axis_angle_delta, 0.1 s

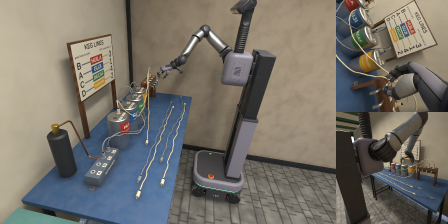R 566 -17 278, 36 -12 -93, 86 44 27, 19, tips 13 24 104, 20 55 105, 5 55 105, -9 34 56. Base. Camera 291 1314 726, 14 -87 -48, -98 -18 5

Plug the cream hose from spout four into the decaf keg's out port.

position: -2.4 6.0 -0.3; rotation: 0.52 0.74 -0.43 21.2; gripper: 1.9; thumb: 0.0 -0.1 0.0; index: 0.0 0.0 0.0; ring: 0.0 0.0 0.0
base: 0.0 0.0 0.0
